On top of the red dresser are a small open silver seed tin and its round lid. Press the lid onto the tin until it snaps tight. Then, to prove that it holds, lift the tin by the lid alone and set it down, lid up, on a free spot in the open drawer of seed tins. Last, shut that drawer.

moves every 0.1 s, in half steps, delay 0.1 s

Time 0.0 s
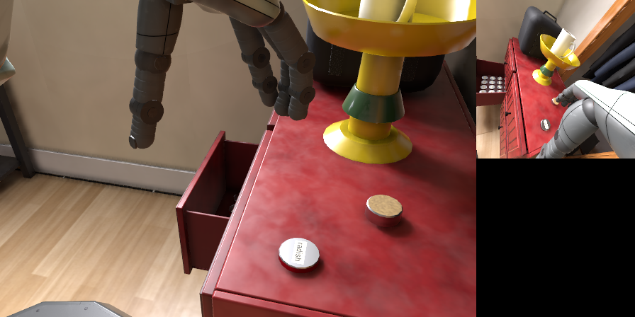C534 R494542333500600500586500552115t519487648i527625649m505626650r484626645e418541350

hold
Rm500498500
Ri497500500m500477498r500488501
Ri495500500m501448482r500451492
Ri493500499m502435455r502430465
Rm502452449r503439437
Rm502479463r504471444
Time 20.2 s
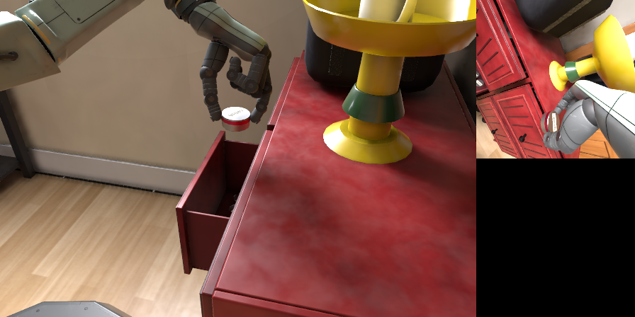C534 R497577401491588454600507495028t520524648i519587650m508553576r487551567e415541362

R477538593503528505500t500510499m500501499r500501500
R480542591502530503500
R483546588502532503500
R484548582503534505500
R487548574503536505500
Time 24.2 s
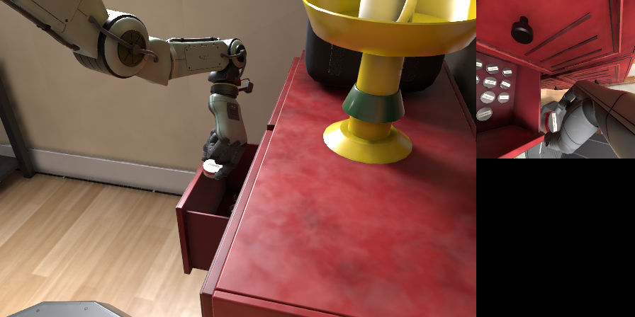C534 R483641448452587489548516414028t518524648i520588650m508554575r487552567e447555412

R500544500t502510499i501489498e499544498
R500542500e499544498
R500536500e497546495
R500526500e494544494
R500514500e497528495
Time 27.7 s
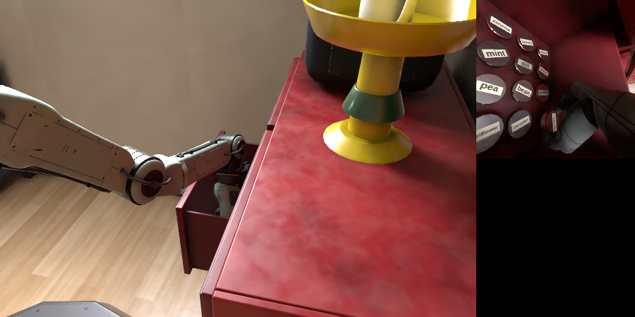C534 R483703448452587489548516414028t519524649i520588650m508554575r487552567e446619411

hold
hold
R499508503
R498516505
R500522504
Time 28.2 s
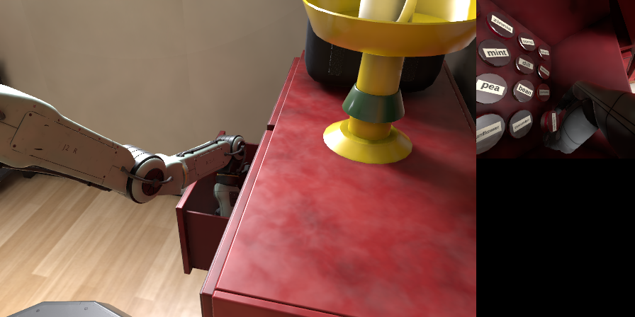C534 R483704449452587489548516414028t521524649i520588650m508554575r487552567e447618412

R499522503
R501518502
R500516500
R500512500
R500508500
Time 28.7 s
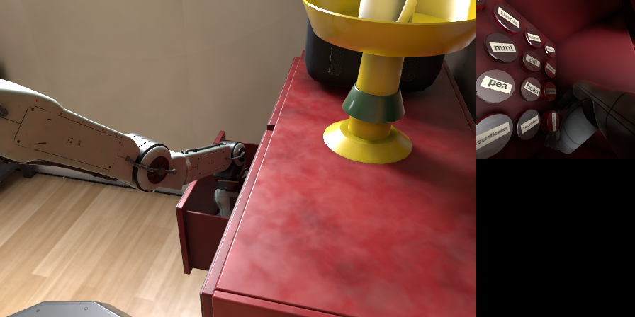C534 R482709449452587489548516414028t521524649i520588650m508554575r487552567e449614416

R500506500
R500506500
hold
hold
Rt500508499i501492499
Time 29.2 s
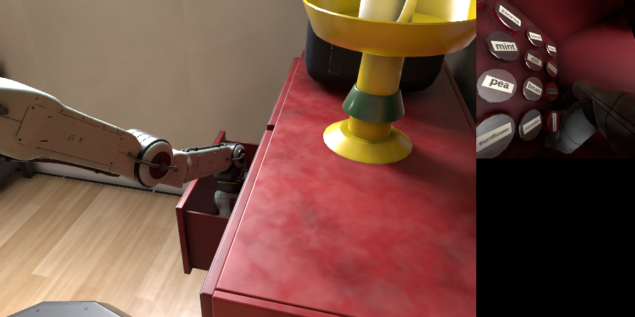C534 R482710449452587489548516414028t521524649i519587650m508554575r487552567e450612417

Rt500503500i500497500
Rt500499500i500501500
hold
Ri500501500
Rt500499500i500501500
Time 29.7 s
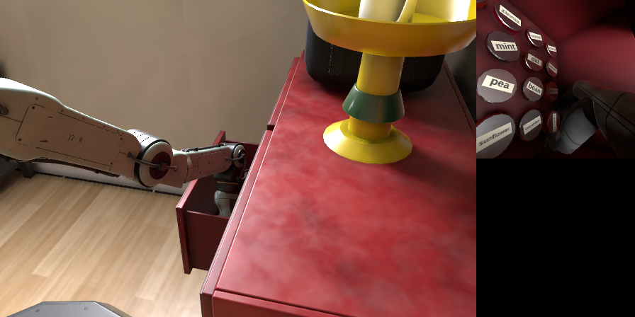C534 R482710449452587489548516414031t520522649i519589650m508554575r487552567e450613417

Rt500497500i500503500
Rt500494500i501506500m500499504r500499503
Rt499496500i500505500m500498508r500499506
Rt499498500m500499510r500499506
Rm500499509r500499507
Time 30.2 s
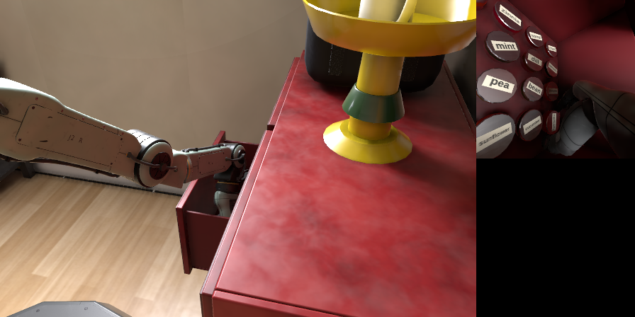C534 R482710449452587489548516414038t520517649i519595650m508552583r487551573e450613417

Rt500501500m500500506r500499506
R500498500m500500504r500498505
R500496500
R500492500
R500482500r500500501
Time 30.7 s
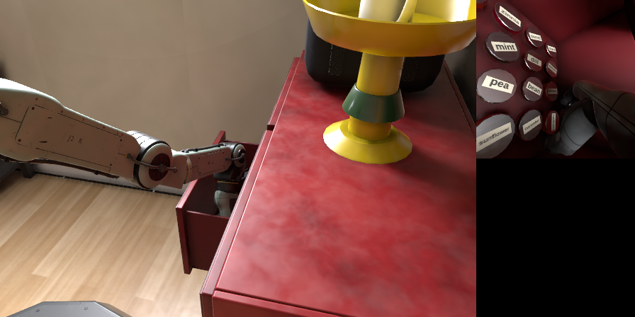C534 R483709449452587489548516414037t520518649i519595650m508552589r487548579e449614416

R499472498
R499466498
R499464498
R500478500
R500494500
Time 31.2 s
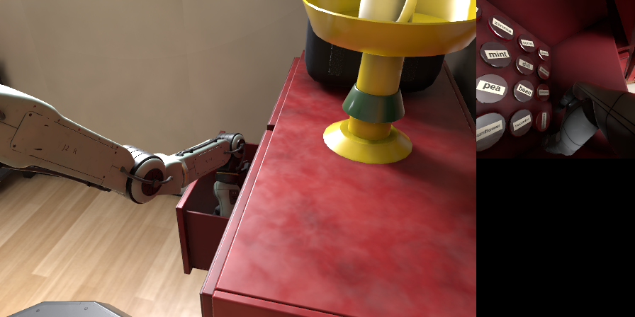C534 R483702449452587489548516414037t520518649i519595650m508552589r487549580e446619411

hold
hold
R508494507502494495500
R520488514500490488500
R527482519500486484500
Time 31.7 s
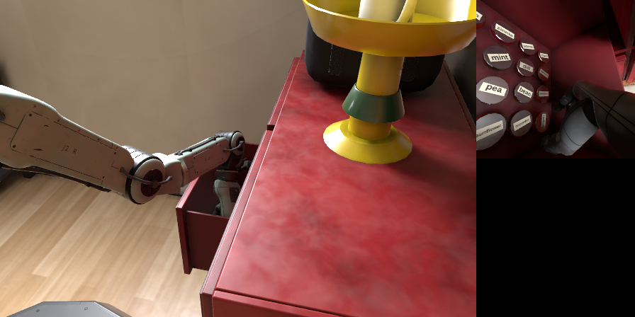C534 R484701450455588488551515416037t520518649i519595650m508552589r487549580e446619412

R532474521502484478500
R533464523502480476500
R534452524504478475500
R531442522506478474500
R522438519504478475500
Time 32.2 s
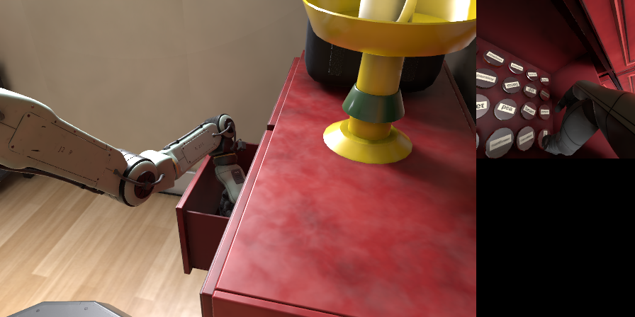C534 R495689457479597485569503428037t520518649i519595650m508552589r487549580e440622411

R515430519504476475500
R508424518506476474500
R495420516506478474500
R483418514504478475500
R468416513504478475500
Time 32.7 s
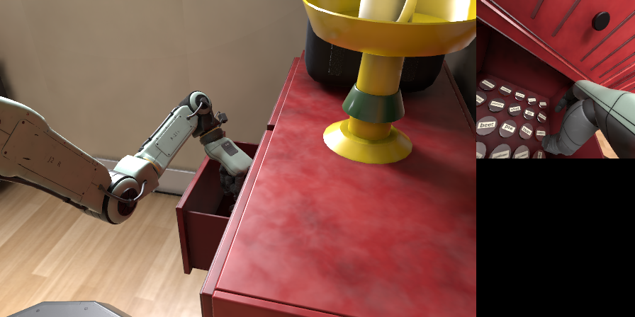C534 R497670462504599488581490443037t520518649i519595650m508552589r487549580e433627406

R455418514503478473500
R438428512503478473500
R424440511502480476500
R411458509502482476500
R402476509501482477500
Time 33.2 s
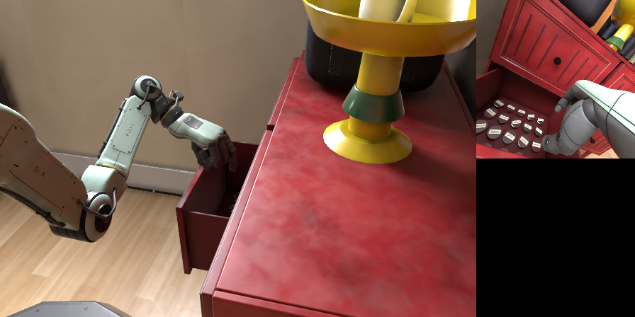C534 R482650465530595495587471459037t520518649i519595650m508552589r487549580e420634399

R400500506502482478500
R401524503500484479500
R411550497500486479500
R425568494501486481500
R449576492501486486500
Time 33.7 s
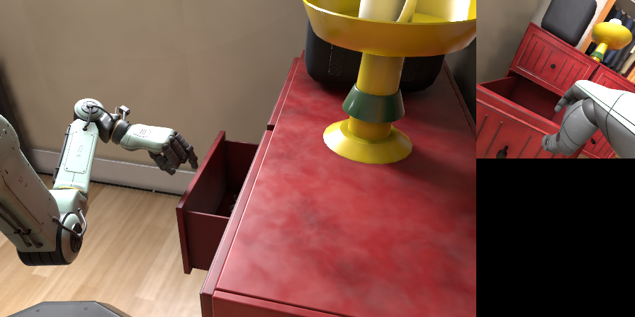C534 R458654466550587502584453472037t520518649i519595650m508552589r487549580e408639387

R469574490500488488500
R485562490501492493500
R495548491500494496500
R500528496501496497500
hold
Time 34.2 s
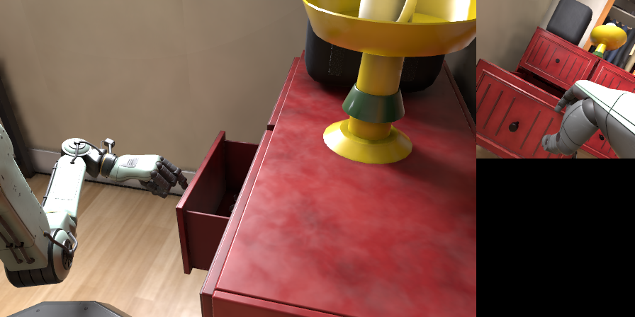C534 R452671464557582507581445479037t520518649i519595650m508552589r487549580e406641378

hold
hold
R511500496
R521500493
R528500493
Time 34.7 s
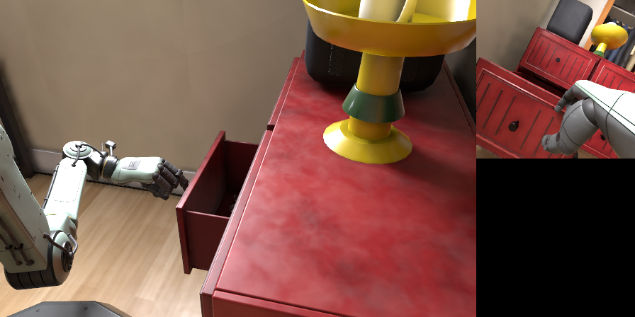C534 R454671464557582507581445479037t520518649i519595650m508552589r487549580e406641376

R533498493
R546500488
R557502484
R564502482i500505500
R564502482
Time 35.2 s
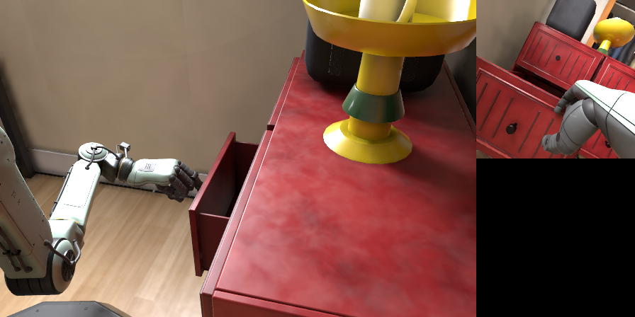C534 R467671460557582508581445479035t520518649i520591650m508552589r487549580e409642372

R564500482i500506500
R564500482
R562500483i499506500
R562500483i499506500
R562500483i499506500
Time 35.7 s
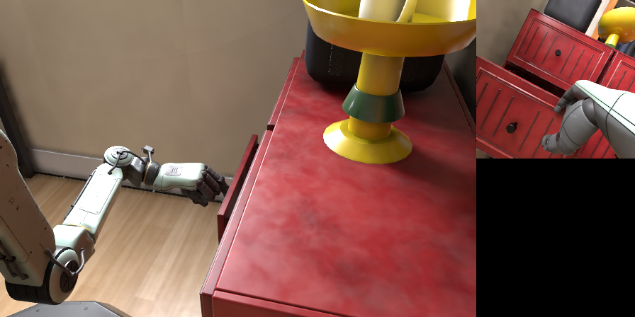C534 R483671456557582507581445479036t520518649i520593650m508552589r487549580e411643369

R562500483i499507500
R560498484
R557498484
R551498485
R541498488
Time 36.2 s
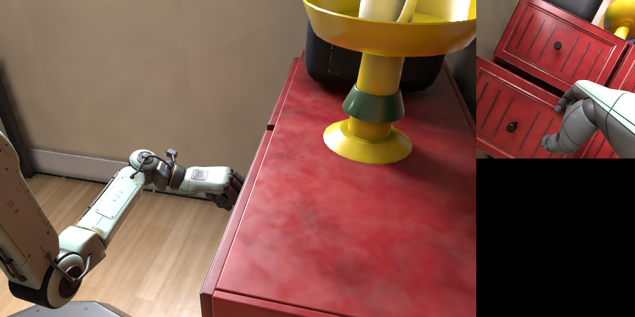C534 R499671452557582507581445480037t520518649i520594650m508552589r487549580e413643368

R532500491i499506501
R527500494i499506501
R520500495
R514498497i499504500
R508498498
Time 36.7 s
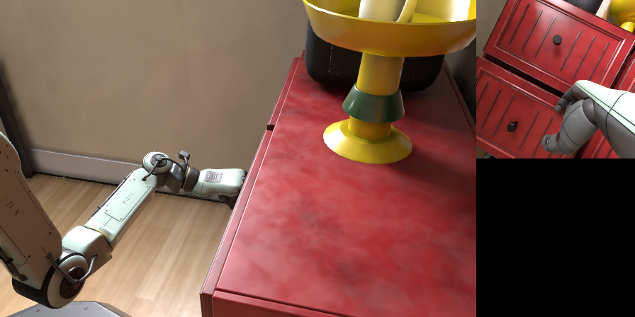C534 R506671450557582507581445479038t520518649i519597651m508552589r487549580e414643369

R506500499i499503499
Ri499503499
R503500498
R503500498i500502500
R503500498
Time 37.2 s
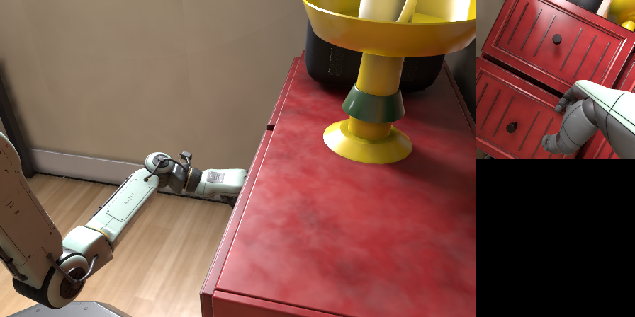C534 R508671450557582508581445479037t520518649i519595650m508552589r487549580e415643369

R504500500
hold
R504500500
hold
R503502498
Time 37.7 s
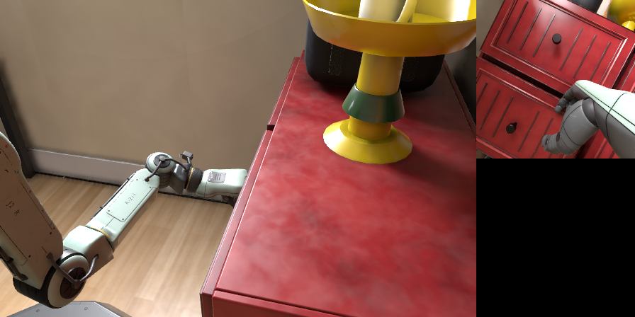C534 R508671450558581508581445479037t520518649i519594650m508552589r487549580e415643369

R504502500
hold
hold
R488502502t500499500i500506501
R472500507t500495500i500511501
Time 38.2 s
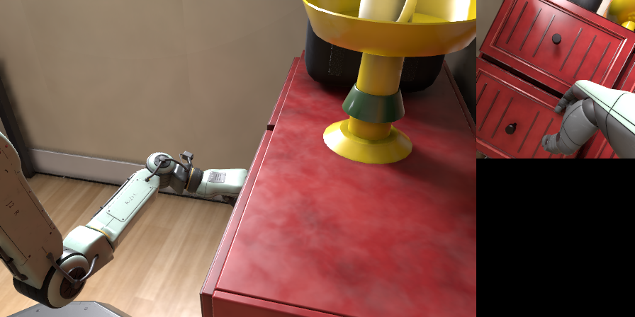C534 R508671450558581507581445479038t520518649i519597650m508552589r487549580e415643369

R454494512t500492500i501509500
R441490517t500489500i501508499
R436484518t500490500
R438480517i500503500
R445478513
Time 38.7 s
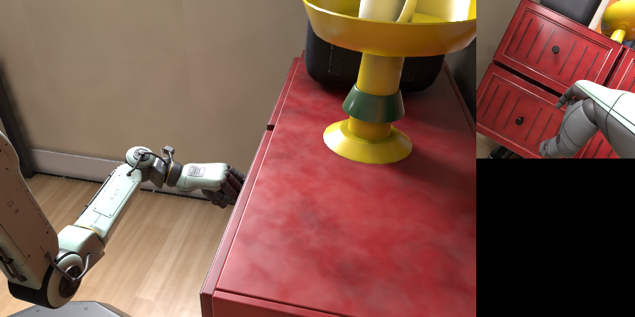C534 R493667454558581508581445479056t520505649i520608650m508552589r487549580e412643368

R456480511
R470484508
R480488505
R490494503
hold
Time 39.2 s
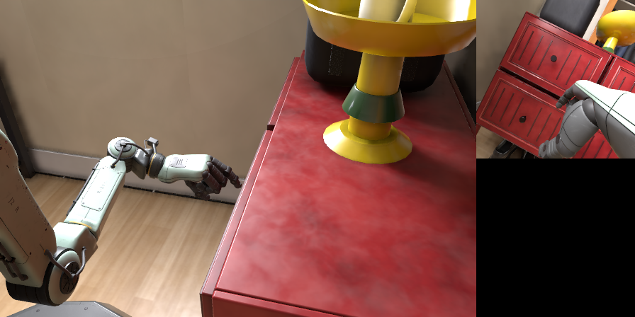C534 R485663456558581508581445479057t520504649i520608650m508552589r487549580e411643369

hold
R500500500
hold
hold
hold
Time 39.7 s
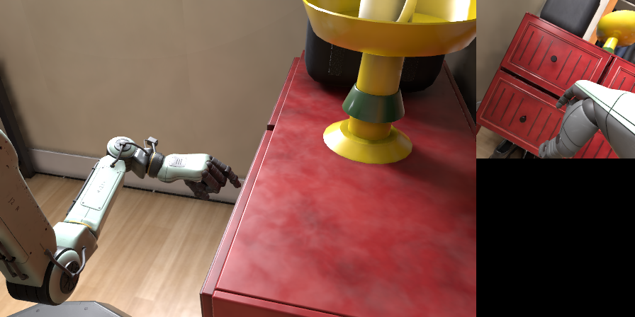C534 R485663456557582508581445479057t520504649i520608650m508552589r487549580e411643369

hold
hold
hold
hold
hold
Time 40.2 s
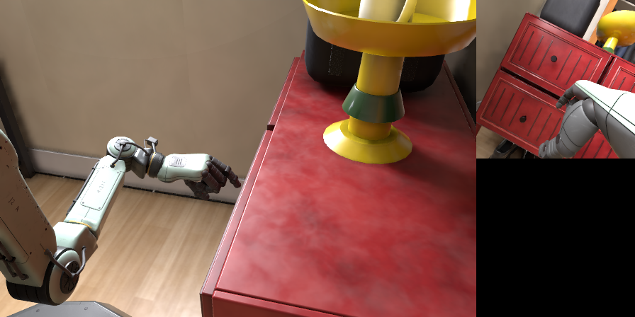C534 R485663456557582508581445479057t520504649i520608650m508552589r487549580e411643369

hold
hold
hold
hold
hold
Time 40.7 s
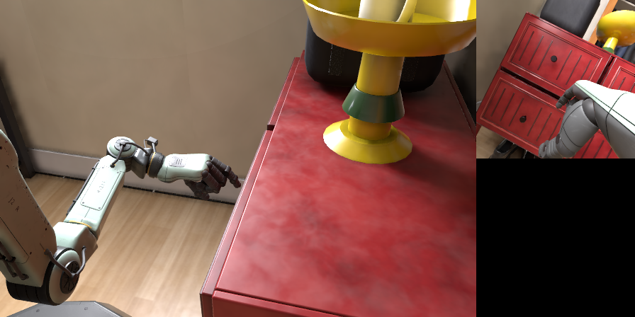C534 R485663456557582508581445479057t520504649i520608650m508552589r487549580e411643369

done
